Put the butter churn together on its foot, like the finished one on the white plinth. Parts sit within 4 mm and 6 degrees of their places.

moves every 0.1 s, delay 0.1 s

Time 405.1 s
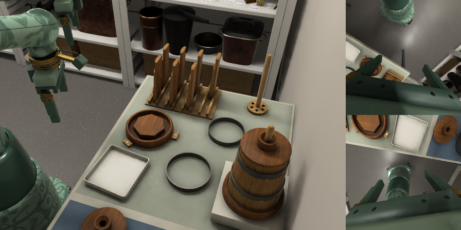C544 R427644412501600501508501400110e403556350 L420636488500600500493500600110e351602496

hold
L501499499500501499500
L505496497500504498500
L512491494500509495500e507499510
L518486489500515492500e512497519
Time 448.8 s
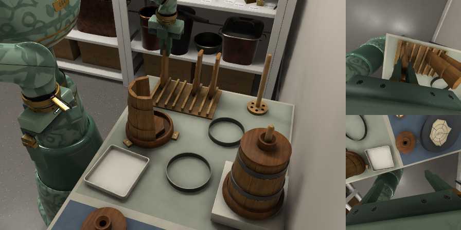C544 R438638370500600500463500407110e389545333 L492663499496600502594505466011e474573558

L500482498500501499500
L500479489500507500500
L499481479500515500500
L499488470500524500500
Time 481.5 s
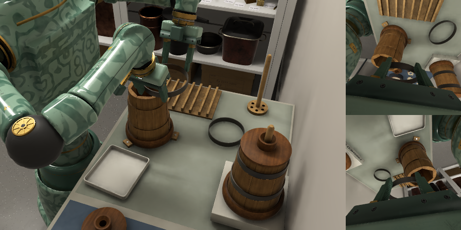C544 R482646424515594531410499544060e440606344 L496647454482590461590499456061e505629540

R471505514 L463506504496501503500
R481503512 L473504501496501503500
R492501508
hold
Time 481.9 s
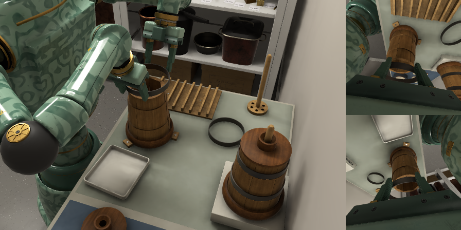C544 R473647427515594531410499544060e438608343 L487648457481589458590499456061e503631544

L495500495
hold
R502499506
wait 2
R502506507 L495507497
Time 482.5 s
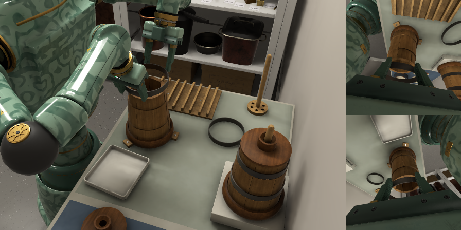C544 R473648427514594531410499544060e438608343 L487648457481589459590499456061e503631544

R502512508 L495513498
R502515508 L495516498
R502516507 L495516496
R502519506 L495520495e491520499
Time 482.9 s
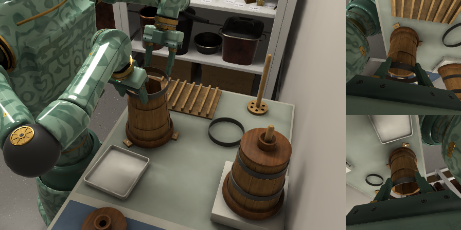C544 R473653428514594531410499544060e439611344 L487653457480589458590499456061e500635546

R502523505 L495524495e489523499
R502526505 L495527495e487523500
R501528505 L495528495e486522501
R501528506 L495528496e486521501
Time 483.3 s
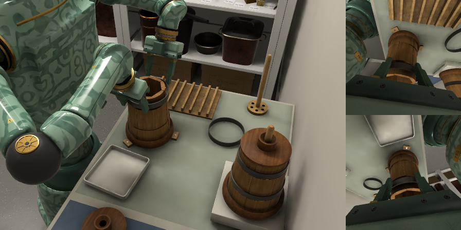C544 R473663428514594531410499544060e437617343 L487664457480589458590499456061e495643547

R501528506 L495528496e486521501
R502525505 L495526496e486519500
R502521505 L496522495
R502518505 L495519495
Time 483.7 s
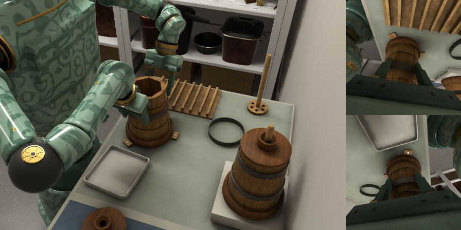C544 R473674428514594532410499544060e436624344 L486675457480589458590499456061e490650549

R502516505 L495517496
R502515505 L495515496
R501513505 L495513496
R502508505 L495508495
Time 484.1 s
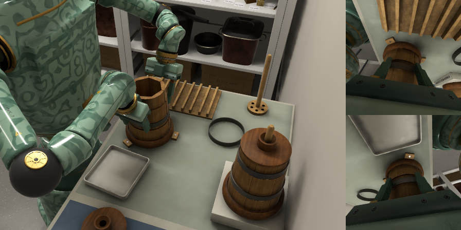C544 R473681428514594532410499544061e435627344 L486682457480589458590499456061e487653550

hold
hold
R500502502501500499540 L497501498499501501540
R499500498501500499540 L499499502499501501540
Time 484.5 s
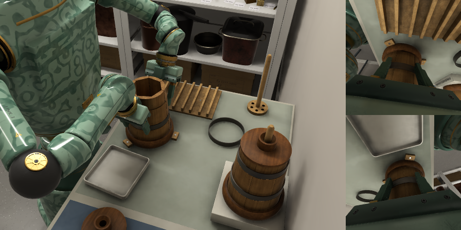C544 R473682428515594532410499544062e435628344 L486683457480589458590499456061e486653550

R496490494501500500534 L503492507499500501537
R495477490 L505482510
R499471483 L509476510500500500500
R506471475 L516475508
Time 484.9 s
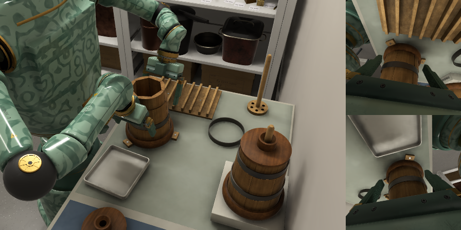C544 R472676425515593533410499544109e431623340 L487679460479588457590500456110e488649553

R520480467500501500500 L527481504502501499500e513487495
R534492463500502500500 L536488499504502498500e516490485
R548498470500503500500 L543494493505502497500e518491477
R558499481500503499500 L548498490506502497500e519491472
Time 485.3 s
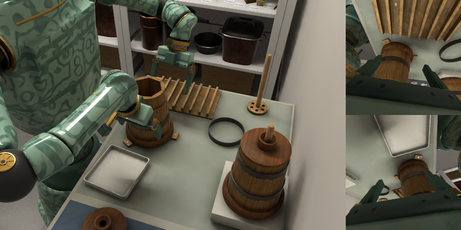C544 R482670411516593532411499546109e428618337 L500672461480590461589500454110e495644548

R562500493500503499500 L550503490507503496500e519492468
R564501501500503499500 L550506491508504495500e518493466
R563504508500503499500 L548511490509504495500e514495465
R560509513500503499500 L546517491509503494500
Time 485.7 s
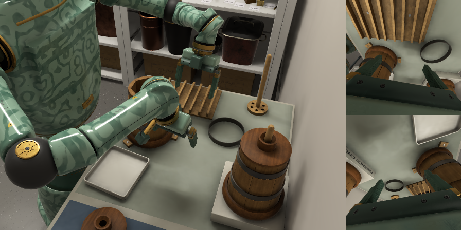C544 R508670408517593532413499549109e443618348 L521673457483594472586500450110e502641534

R555519521500503499500 L545524491508503494500
R548528528500503498500 L542529492506502495500
R538536533500503498500 L539531492505502496500
R527539534500503499500 L535528493505502495500
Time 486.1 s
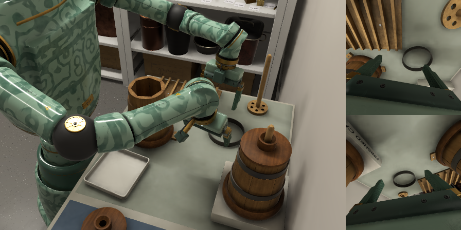C544 R530679417518593533415498553109e456623368 L539683453487598482584501446110e504641519

R517534530499502499500 L527523494504501496500
R510524522499502499500 L519517496503501497500
R504513512 L510509498
L503503499501500498500
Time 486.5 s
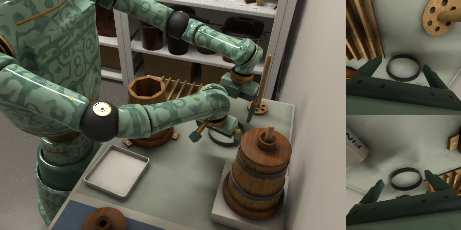C544 R536691428519593532417499555109e460628382 L550692451490599488583501444110e504641509

L500501500
R499499501500500499500
hold
hold
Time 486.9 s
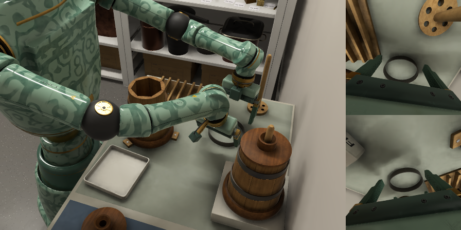C544 R536692428520593532417499555109e460629381 L550693451492599488583500444110e504641509

hold
hold
R500507500500500500491 L500506499500500499491
R500513499 L501513497
R500516500 L501516498
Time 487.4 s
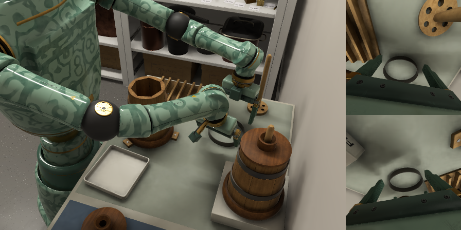C544 R536694428520593532417499555100e460630382 L550694450492599488583500444101e503642508

R499514500 L500513499
R499509500 L499508500
hold
hold
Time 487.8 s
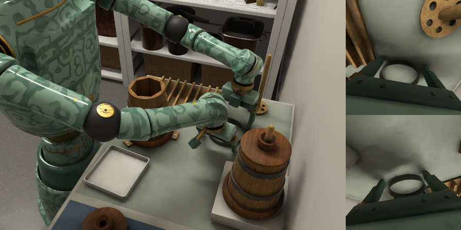C544 R536699428520593532417499555100e460632384 L550699450492599488583500444101e503643507

hold
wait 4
R499499500500500500460 L499499500500500500460
R499499500500500500460 L499499500500500500460
R500499500500500500475 L499499500500500500463
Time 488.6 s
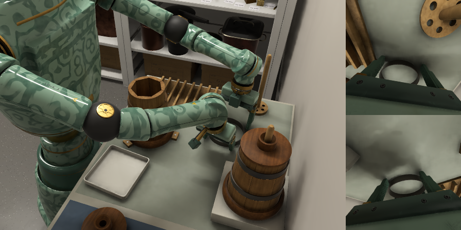C544 R536699427520593531417499555061e459632383 L551699451493599489584500445068e503643508

R502498503500500499500
R502498505
hold
hold
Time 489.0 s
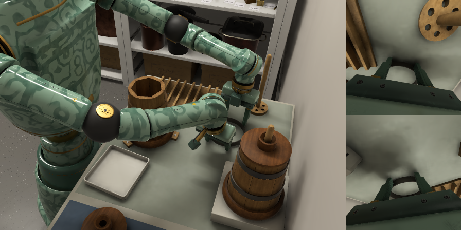C544 R536699427519593530417499555059e460632383 L551699451494599490584499445059e503643508

hold
R502494505 L495495495
R502485505 L495487495
R499476505 L492478495
R495471505 L488471495
R490467505 L484466495
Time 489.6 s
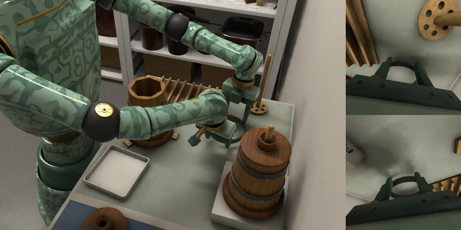C544 R535693427520593530417500555058e459628379 L550693451494599490584499446059e504641510

R486462505 L480463495
R483460506 L477461495
R482459506e495485481 L476460495
R482458506 L475458496
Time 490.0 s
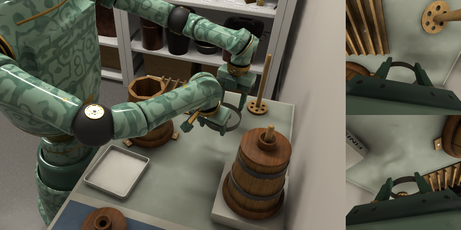C544 R528678427521593530417501556058e457621369 L544678452494599490584499445059e507636516

R482458507 L475458496
R481459507 L474459496
R481459507 L474460495
R480460506 L473460495
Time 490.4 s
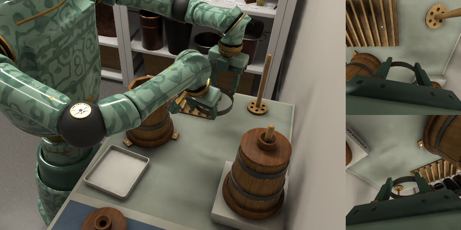C544 R520662428521593529417501556058e455612362 L536662452494599490584499445059e510626521

R479461507 L471461495
R475463507 L468463496
R471467508 L464467496e502481506
R466477508 L459477496
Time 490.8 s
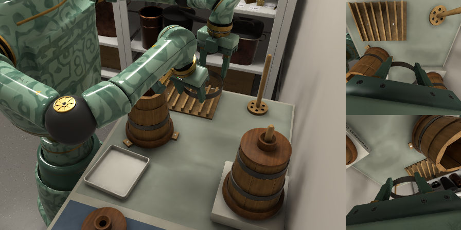C544 R510646428521593529417501556058e451604357 L526647453494599490584499445059e511615525

R461490508 L454490497
R459500509 L451500497
R458505509 L451505497
R458506508 L450506497e500507500
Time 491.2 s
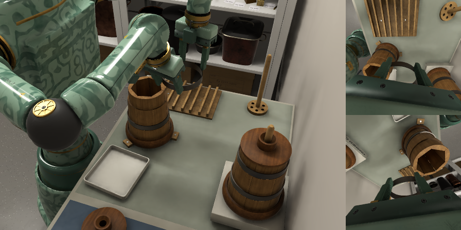C544 R493643429521593529417501556058e446604350 L509644454495599490583499445059e511613528

R458507509 L450507497
R463506508 L455506497
R470505508 L462504497
R481503508 L473503496
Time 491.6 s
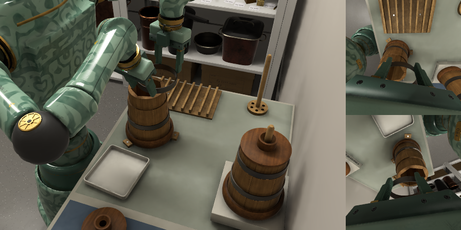C544 R476646430521593529417501556058e442606346 L492647455494599490583499445059e511613527

R493501507 L485501496
hold
L495499495
hold
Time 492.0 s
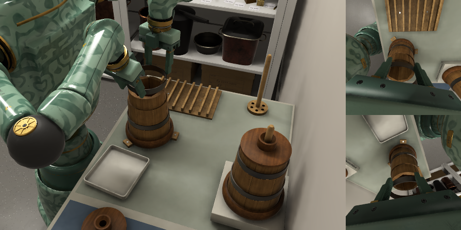C544 R472647430520594529417500556058e441606345 L488647455494599491583500445059e512613527

R502499506
hold
hold
R503505507 L495505495
R502512507 L494511495
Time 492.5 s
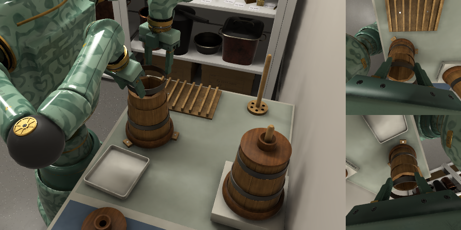C544 R472648430520594529417500556058e441607345 L488648455494599491583500444059e511614527

R502515507 L494515495
R503514506 L495514495
R503513506 L495514495e496520499
R503513506 L495514495
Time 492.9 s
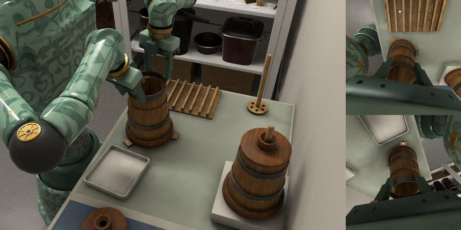C544 R472654430520594529417500556058e440610345 L488654455494599490583500444059e511619527

R503514506 L495514495
R503514506 L495514495
R503514506 L495514495
R503512507 L495512495
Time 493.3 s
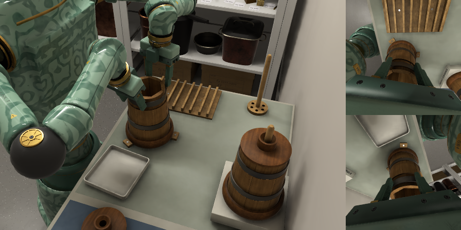C544 R472660430520594529417500556058e440614345 L488661455494599490583500445059e509625528

R503507507 L495507495
hold
L495500495
hold
R502501506502499499540 L496500496498500502540
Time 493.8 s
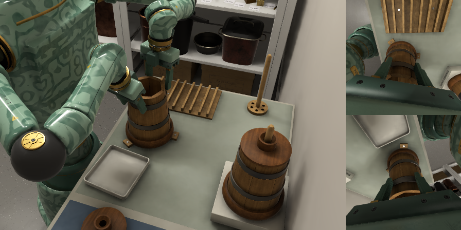C544 R472662430520593529417500556059e440615345 L488662455494599490583499444059e509626528

R500501503502499499540 L497500498498500502540
R498499499502499499540 L499498501498500502540
R495491494501499499540 L502488504498500501518
R494479491501500499540 L504476505
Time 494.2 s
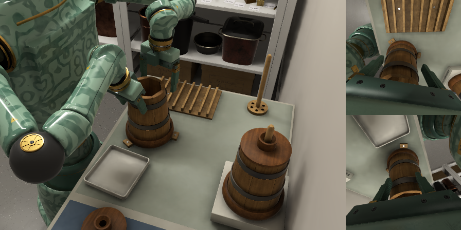C544 R471661430521593531417500555094e438615344 L488661455492599489583500444110e509626529

R493474485500500500516 L509469505500501500500e504478504
R491475478 L518468506501504499500e504478504
R491481467 L535475508503513497500e503483503
R490488458 L549485509505523496500
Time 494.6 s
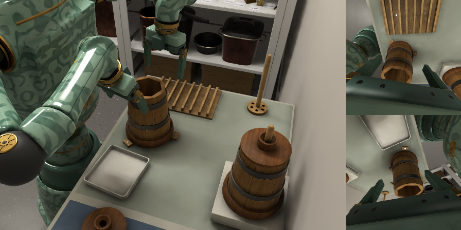C544 R468651420521593531417500555110e429609337 L496649458493599491578499437110e510617531

R489494450500502500500 L558491509505529494500
R490497446500505501500 L561493509505530493500e501488498
R490501445499511502500 L562494510505530492500e502484497
R490505445497516502500 L563493510504531491500e502490495
